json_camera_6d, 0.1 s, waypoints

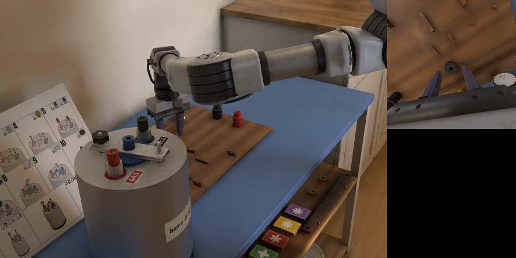R -62 16 1406, 5 86 50, -83 31 -46, 49. Base. Camera 776, -5 -86 -51
{"arm": {"position": [-0.062, 0.016, 1.406], "rotation": [0.551, 0.393, -0.736, -0.833, 0.312, -0.457], "gripper": 0.049}, "base": [0.000, 0.000, 0.000]}

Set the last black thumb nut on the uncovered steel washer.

{"arm": {"position": [-0.061, 0.026, 1.411], "rotation": [0.547, 0.398, -0.737, -0.836, 0.309, -0.454], "gripper": 0.049}, "base": [0.000, 0.000, -0.001]}
